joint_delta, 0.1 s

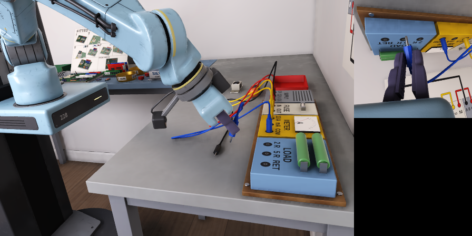R joints 45 63 38 73 -16 37 -62, 725 -223 101, 49 28 -83, -46 89 3, 10. Torso joints 540. Base. Camera 814 -680 296, -35 87 -35, 94 33 -12

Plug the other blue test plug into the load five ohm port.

R543551578486520446442490
